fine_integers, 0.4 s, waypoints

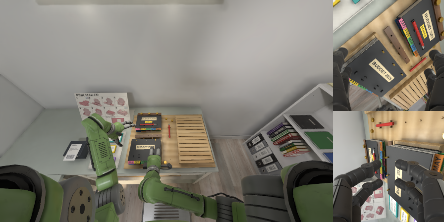R 345 59 183, 79 0 -61, -61 0 -79, 21, tips 19 -18 147, 18 19 147, -18 18 146, -18 -18 146. L 450 252 220, 30 -21 -93, 75 -54 37, 126, tips 18 74 147, 18 -74 147, -18 -74 147, -18 74 147. Base. Camera 108 -2 861, 63 -1 -77, -1 -100 0
34469,5922,18291,-16750,16752,-8253,2101,1859,-1838,14652,1842,1863,14660,-1842,1810,14646,-1842,-1823,14626,44974,25222,22041,24876,12736,2497,12610,1842,7400,14657,1842,-7406,14654,-1842,-7406,14655,-1842,7407,14654,0,0,0

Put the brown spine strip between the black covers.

41145,5977,20068,-18818,18758,-5863,2104,1859,-1849,14651,1842,1808,14677,-1842,1826,14643,-1842,-1810,14650,44958,25338,22020,24880,12740,2488,12610,1842,7401,14657,1842,-7408,14653,-1842,-7408,14653,-1842,7409,14653,0,6,1
